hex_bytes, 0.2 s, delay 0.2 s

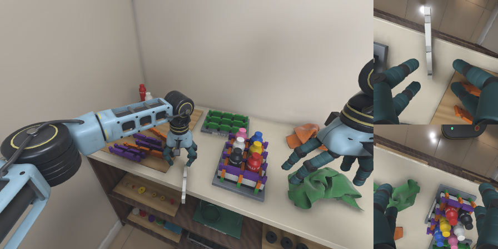R 292 303 231, 0 100 0, -100 0 2, 112, tips 19 -66 131, 19 66 131, -19 66 131, -19 -66 131. L -23 460 411, 0 100 0, -100 0 7, 44, tips 18 30 131, 19 -30 131, -19 -30 131, -19 30 131. Base. Head 1 37. Camera 1465, 0 60 80, 100 0 0

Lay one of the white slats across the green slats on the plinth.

8008008008008008000008008008008008008008008008008008008008427B386F800800800C348007AD7F38008897E68008887E68007897F3800800800800800
